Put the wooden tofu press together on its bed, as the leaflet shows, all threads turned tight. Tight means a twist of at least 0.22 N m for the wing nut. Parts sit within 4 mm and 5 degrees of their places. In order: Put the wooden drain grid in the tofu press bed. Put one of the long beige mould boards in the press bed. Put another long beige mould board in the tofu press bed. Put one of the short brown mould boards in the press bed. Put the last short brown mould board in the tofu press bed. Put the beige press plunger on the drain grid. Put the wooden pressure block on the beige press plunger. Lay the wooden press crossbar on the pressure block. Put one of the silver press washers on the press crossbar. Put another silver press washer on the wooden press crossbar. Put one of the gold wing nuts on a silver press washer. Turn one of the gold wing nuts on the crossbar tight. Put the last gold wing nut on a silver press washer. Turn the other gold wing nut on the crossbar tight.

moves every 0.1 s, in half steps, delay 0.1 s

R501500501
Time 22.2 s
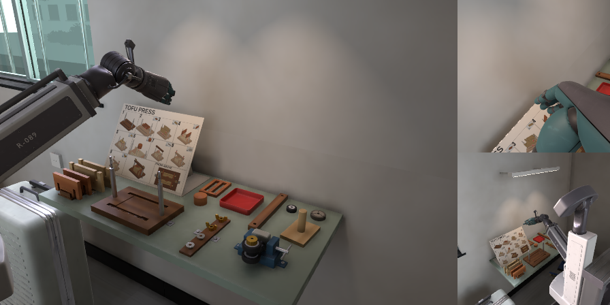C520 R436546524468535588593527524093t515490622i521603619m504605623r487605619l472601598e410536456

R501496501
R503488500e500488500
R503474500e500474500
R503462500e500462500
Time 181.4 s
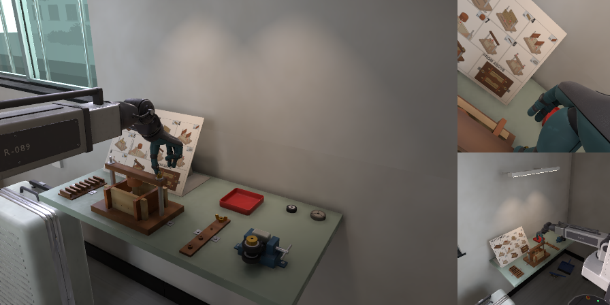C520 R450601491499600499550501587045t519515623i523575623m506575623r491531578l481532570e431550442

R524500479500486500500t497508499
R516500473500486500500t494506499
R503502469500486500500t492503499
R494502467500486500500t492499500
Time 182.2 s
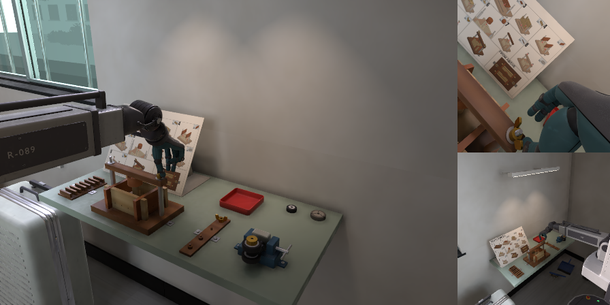C520 R448602482500600500530500595036t510524621i523575623m506575623r491531578l481532570e432550432

R471500516500486500500t503493501
R478500524500488500500t505495501
R488500522499490501500t506498501
R497500514499494501500t507501501
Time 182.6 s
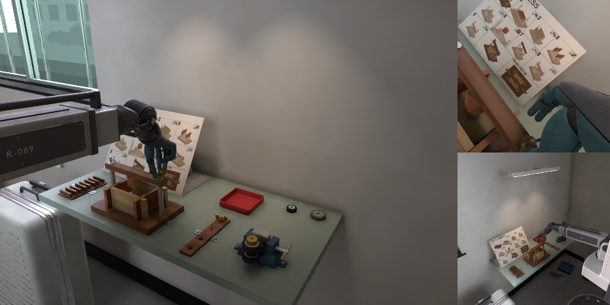C520 R443602485500600500522500598045t510515622i523575623m506575623r491531578l481532570e430550435

R500500486501496501500t507504500
R501500460t507506500
R502500468t502505500
Rt499503500
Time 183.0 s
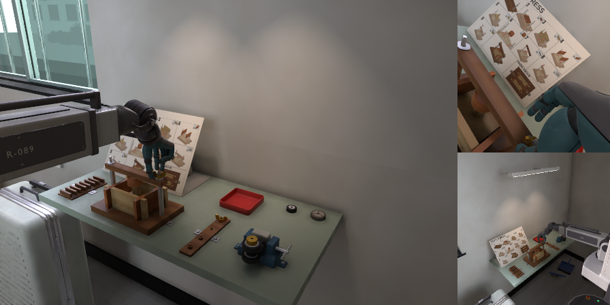C520 R443602481500600500519500598042t517518622i523575623m506575623r491531578l481532570e430550430

R503502500t498501500
hold
hold
hold
R504500499
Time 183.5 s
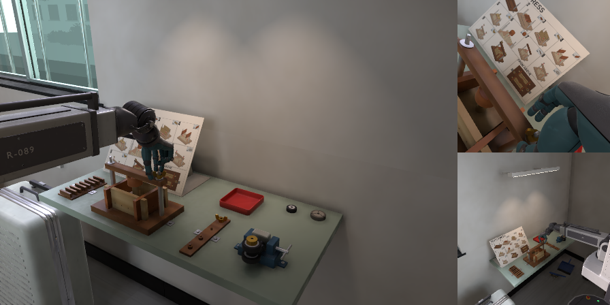C520 R443602481499600500519500598040t516520622i523575623m506575623r491531578l481532570e430550430

hold
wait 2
Rt499504500i500496500m500496500
Rt499506500i500494500m500495500
Rm500495500
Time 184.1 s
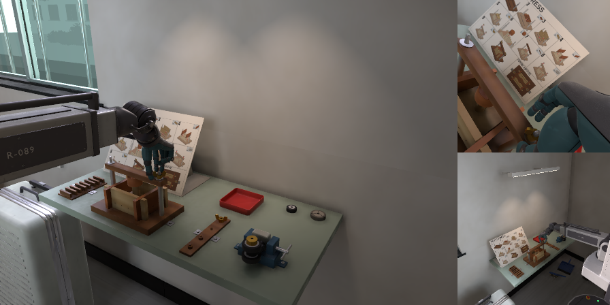C520 R443602480499600500519500598037t515521622i523573623m506574623r491531578l481532570e430550430

Rt500505500i500494500m500495500
Rt500505500i500494500m500495500
Rt500505500i500494500m500495500
Rt500505499i500494499m500495500
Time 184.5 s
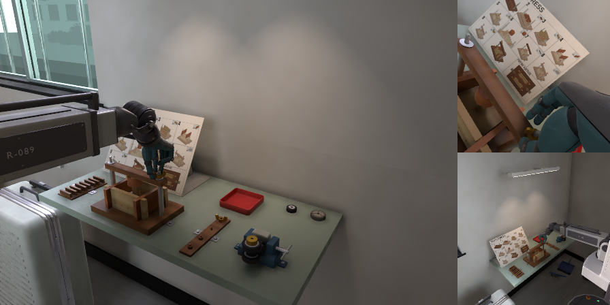C520 R443602480499600500519500598024t515528622i523566623m506567623r491531578l481532570e430550430

Rt500505500i500494499m500495500
Rt500505500m500495500
Rt500504500m500495500
Rt500505500i500498500m500495500
